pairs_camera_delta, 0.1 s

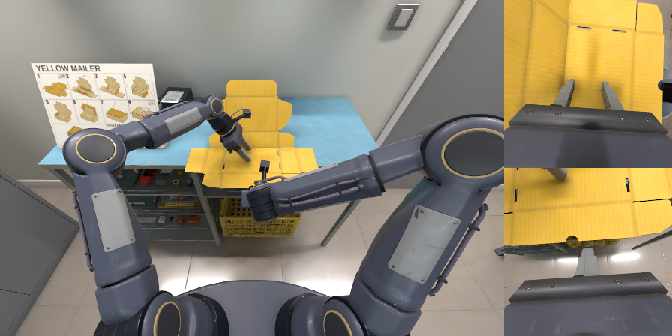R 25 94 643, -1 9 100, 100 -1 1, 0. L -16 -56 736, 51 57 65, 0 76 -66, 49. Base. Head 0 49. Camera 534, 0 -66 -75

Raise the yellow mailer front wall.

R: position x=+0 y=-5 z=+0 rotation rx=-0.3 ry=+0.0 rz=+0.0 | L: position x=+0 y=+4 z=+4 rotation rx=+0.1 ry=-0.4 rz=+0.2 grip=+1 | base forward=+0 left=+0 turn_left=+0.0 | head pan=-0.1 tilt=+0.0
